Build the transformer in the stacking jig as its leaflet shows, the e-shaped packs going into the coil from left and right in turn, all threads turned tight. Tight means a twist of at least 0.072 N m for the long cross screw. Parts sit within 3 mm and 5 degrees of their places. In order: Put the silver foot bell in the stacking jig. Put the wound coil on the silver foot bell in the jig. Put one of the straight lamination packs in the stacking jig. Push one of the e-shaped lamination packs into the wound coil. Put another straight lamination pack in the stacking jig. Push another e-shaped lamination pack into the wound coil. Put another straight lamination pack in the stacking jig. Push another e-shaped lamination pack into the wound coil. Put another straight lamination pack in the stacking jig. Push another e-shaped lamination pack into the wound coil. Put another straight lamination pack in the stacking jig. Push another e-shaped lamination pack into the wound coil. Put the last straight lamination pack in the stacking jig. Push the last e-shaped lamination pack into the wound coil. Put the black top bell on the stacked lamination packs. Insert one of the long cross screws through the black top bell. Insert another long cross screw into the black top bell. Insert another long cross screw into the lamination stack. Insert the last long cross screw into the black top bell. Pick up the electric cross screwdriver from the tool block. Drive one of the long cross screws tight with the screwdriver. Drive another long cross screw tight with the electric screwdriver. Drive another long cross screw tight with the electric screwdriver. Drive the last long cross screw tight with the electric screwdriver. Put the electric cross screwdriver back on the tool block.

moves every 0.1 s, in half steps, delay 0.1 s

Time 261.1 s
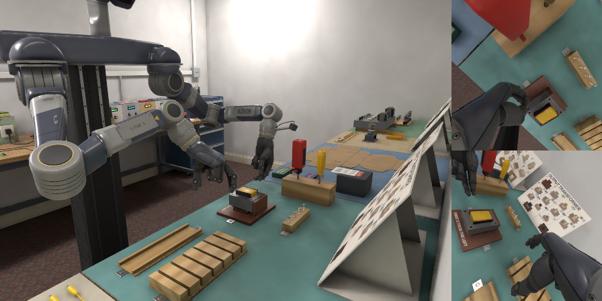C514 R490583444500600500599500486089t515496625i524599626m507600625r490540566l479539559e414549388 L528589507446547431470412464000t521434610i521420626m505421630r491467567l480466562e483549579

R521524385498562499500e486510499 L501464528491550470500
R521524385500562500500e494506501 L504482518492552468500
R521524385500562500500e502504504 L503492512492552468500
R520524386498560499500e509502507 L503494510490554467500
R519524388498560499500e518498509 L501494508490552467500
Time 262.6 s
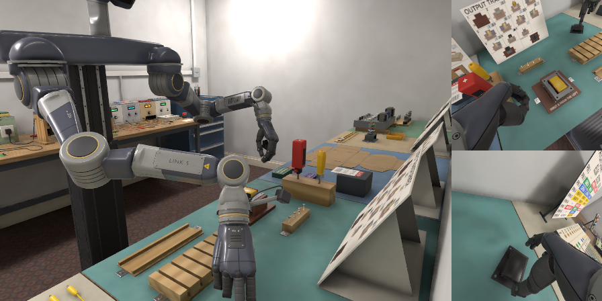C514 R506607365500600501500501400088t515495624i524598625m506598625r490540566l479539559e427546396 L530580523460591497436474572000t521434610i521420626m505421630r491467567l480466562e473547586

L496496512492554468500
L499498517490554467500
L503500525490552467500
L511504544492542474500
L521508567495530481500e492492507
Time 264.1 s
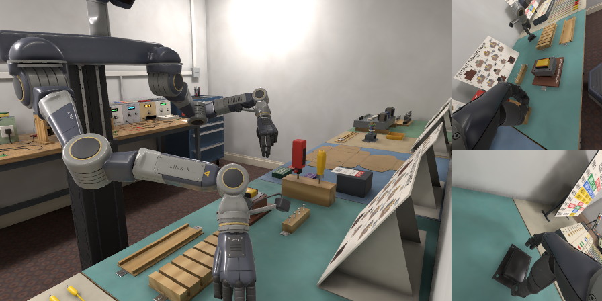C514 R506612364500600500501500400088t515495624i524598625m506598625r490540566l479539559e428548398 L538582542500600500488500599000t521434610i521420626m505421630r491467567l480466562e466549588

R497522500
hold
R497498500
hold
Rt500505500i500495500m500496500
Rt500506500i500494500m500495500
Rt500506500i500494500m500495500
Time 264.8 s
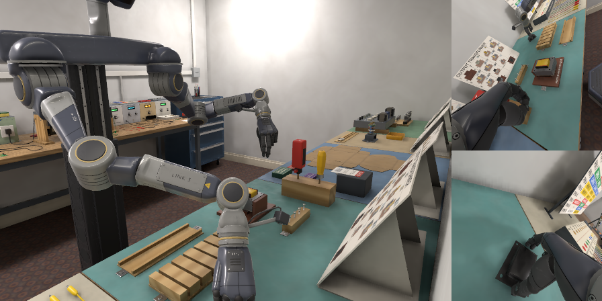C514 R506618364500600500501500400082t515498624i523595625m506596625r490540566l479539559e428549400 L538582542500600500488500599000t521434610i521420626m505421630r491467567l480466562e466549588

Rt500506500i500494500m500495500
Rt500506500i500494500m500495500
Rt500505500i500494500m500495500
Rt499500500i500494500m500495500
Rt500499500i500499500m500495500
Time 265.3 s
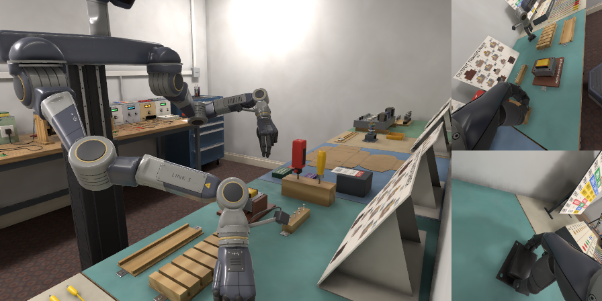C514 R506618364500600500501500400068t515505624i524587625m506589625r490540566l479539559e428549400 L538582542500600500488500599000t521434610i521420626m505421630r491467567l480466562e466549588

Rm500495500
Rt500502500i500499500m499500500
Rt500511500i500494500m500497499r500500499l500500499
Rt501520500i500490500m500493499r500500497l501500497
R497494500t501525499i499488500m500489499
R497474500r500500497l501501497
R498446503t501523498i499487499m500488498r500500497
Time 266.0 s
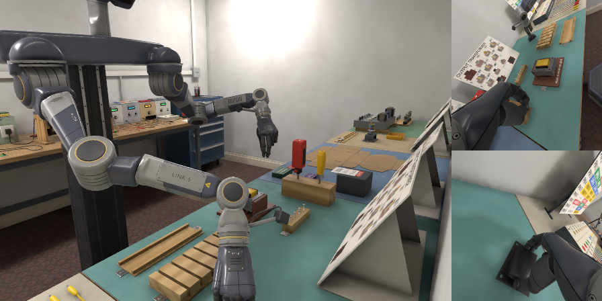C514 R506616364500600500501500400064t515506625i524585626m506586625r490540563l479539556e428549399 L538582542500600500488500599000t521434610i521420626m505421630r491467567l480466562e466549588

R498416509r500500497l500500498e492474471
R498398519500498500500r500500497l500500498
R500404546500492500500
R504426576500486500500r500501497l500501498
R508458600502480501500
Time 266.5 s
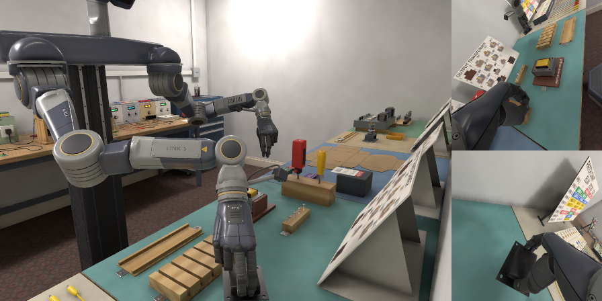C514 R507595372501600500505500400064t515506625i524585625m507585625r490540559l479540554e426545393 L538582542500600500488500599000t521434610i521420626m505421630r491467567l480466562e466549588

R510482611502476501500
R510494617500474500500r500501499l500501499e515506519
R509494616500474500500
R509494616502474501500
R509494616502474501500r499501499l500501499
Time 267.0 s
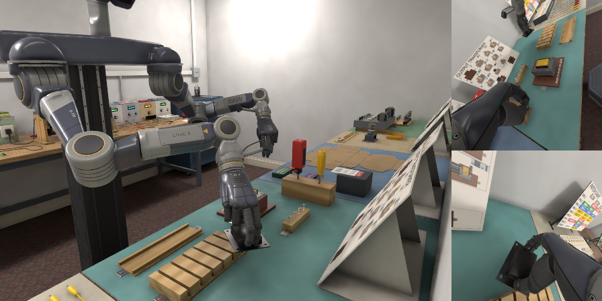C514 R510591402500600500527499404064t515506625i524585625m507585625r490541557l478541552e429546397 L538582542500600500488500599000t521434610i521420626m505421630r491467567l480466562e466549588

R509492616500474500500e530498536
R509492616500476500500e533494539
R509492616500476500500e534494544
R509492616500474500500e533494549
R509492616501474498500e534492551
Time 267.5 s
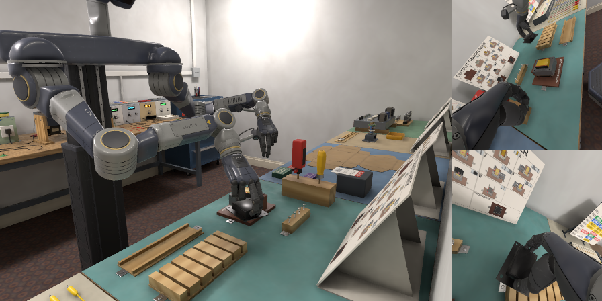C514 R513589434500600499550499413064t515506625i524585625m507585625r490542556l478542551e437546408 L538582542500600500488500599000t521434610i521420626m505421630r491467567l480466562e466549588

R509492616503474500500e533492556
R509492616502474501500e533488561
R509492616500474500500e532484566
R509492616501476498500e528482568
R508494613501476498500e525484572
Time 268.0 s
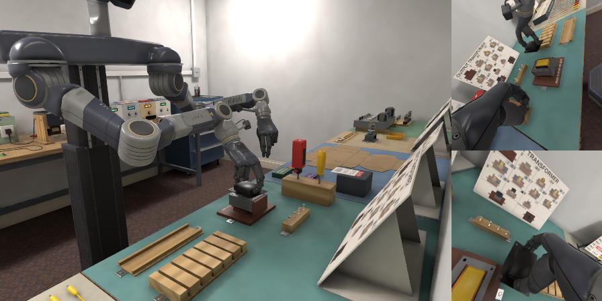C514 R516588466500600499569500428064t515506625i524585625m507585625r490542556l478542551e445543424 L538582542500600500488500599000t521434610i521420626m505421630r491467567l480466562e466549588

R508504600500478500500e517488569
R506518583500484500500e509494563
R503526555501492498500e503500545
R501528528
R498520509
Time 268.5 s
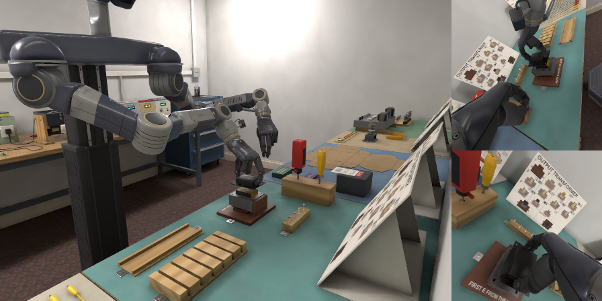C514 R518592488500600500579500438064t515506625i524585625m507585625r490542556l478542551e449541441 L538582542500600500488500599000t521434610i521420626m505421630r491467567l480466562e466549588

R498508503t502523498r500501499
R496502502
hold
hold
hold
R500498497498500506500
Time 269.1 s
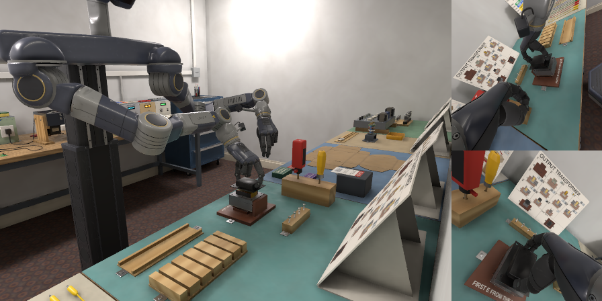C514 R518595489500600500579500438064t515506625i524585625m507585625r490543556l478542551e449542443 L538582542500600500488500599000t521434610i521420626m505421630r491467567l480466562e466549588

R502498497496500515500
R504498498496500518500
R501498498497500513500
R498502499
R498506499499500502500
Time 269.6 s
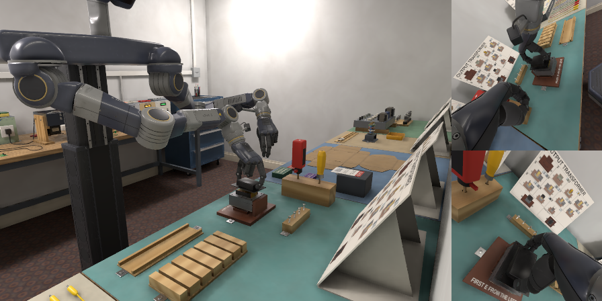C514 R519595489489599497578507438064t515506625i524585625m507585625r490543556l478542551e450539448 L538582542500600500488500599000t521434610i521420626m505421630r491467567l480466562e466549588

R497510498
R496510499
R493504499
R490500500
R488498499
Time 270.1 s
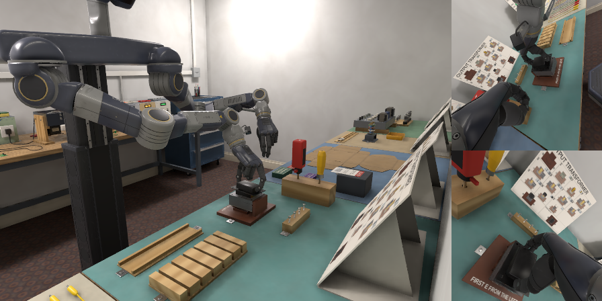C514 R519597489488599497578507438064t515506625i524585625m507585625r490543556l478542551e450540448 L538582542500600500488500599000t521434610i521420626m505421630r491467567l480466562e466549588

R488498496
R490500497502500494500
R490502500503500487500
R490506500502500484500
R492508501501500486500
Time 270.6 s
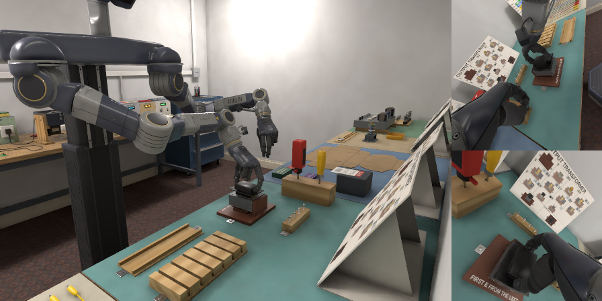C514 R517598488493600498579504438064t515506625i524585625m507585625r490543556l478542551e449542445 L538582542500600500488500599000t521434610i521420626m505421630r491467567l480466562e466549588

R494508501502500491500
R497508500
R499508502
R499508502
R497504500
